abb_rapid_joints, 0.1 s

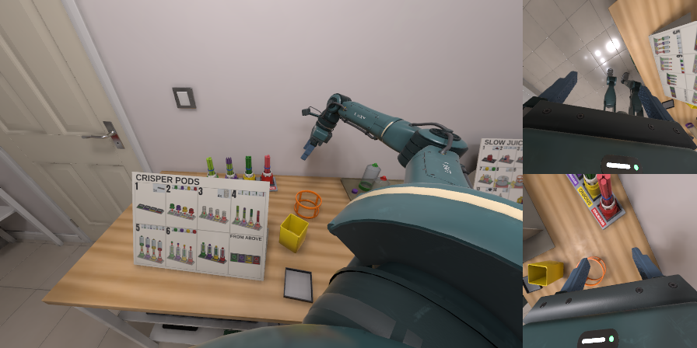R joints 74 83 -67 64 -77 80 -50, 454 -611 225, 34 19 -92, 51 -86 1, 76. L joints 129 42 -111 89 118 -97 43, 473 236 385, 0 0 -100, 0 -100 0, 110. Torso joints 425. Base. Head -41 36. Camera 96 -58 569, 61 -53 -58, -66 -75 0
T_ROB_R: MoveAbsJ [73.6,82.7,-67.1,64.2,-77.4,79.8,-50.5], vmax, fine, tool0;
T_ROB_R: g_MoveTo 76.1;
T_ROB_L: MoveAbsJ [128.7,42.4,-110.8,88.6,117.6,-97.3,42.8], vmax, fine, tool0;
T_ROB_L: g_MoveTo 110.0;
Set_torso [425.1];
Set_base [0.0,0.0,0.0];
Set_head [-41.0,35.8];

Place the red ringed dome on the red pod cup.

T_ROB_R: MoveAbsJ [74.2,83.8,-66.7,57.6,-80.6,89.3,-68.2], vmax, fine, tool0;
Set_base [-0.1,-0.1,0.0];
Set_head [-41.2,35.8];
